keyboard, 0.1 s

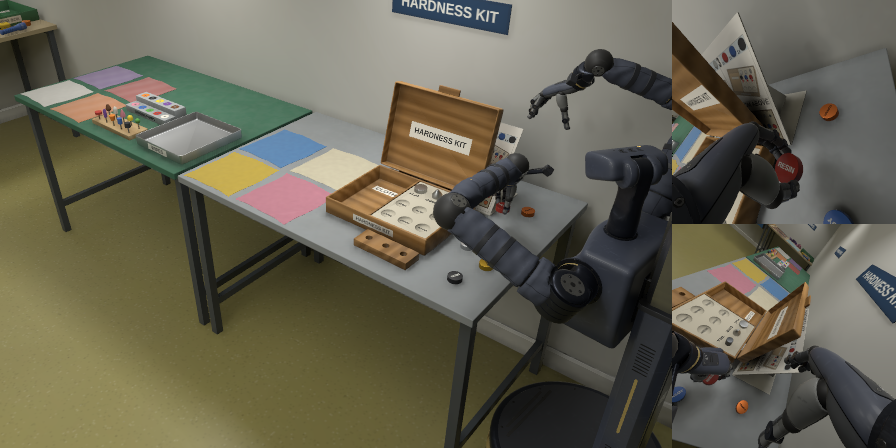R 625 763 1722, 0 100 0, -69 0 72, 96, tips 15 -12 123, 21 106 124, 4 106 125, -13 107 122, -28 104 102. L 513 1026 1669, 0 100 0, 0 0 -100, 36, tips 15 -20 124, 24 -71 125, 6 -71 125, -10 -43 56, -22 -41 51. Base. Camera 1123, -1 55 84, 100 1 0

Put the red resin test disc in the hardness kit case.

L> a17 r1 x14
